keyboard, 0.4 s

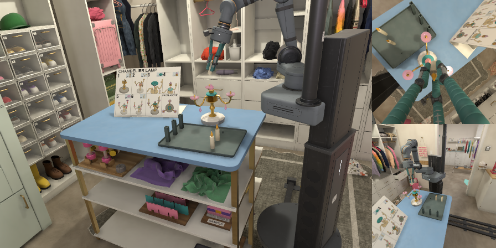R 102 312 1347, -34 94 -5, -89 -31 34, 18. Base. Camera 599, -4 41 91, 100 9 0

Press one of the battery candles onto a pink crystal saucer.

> a5 f29 w73 i2 l16 x18
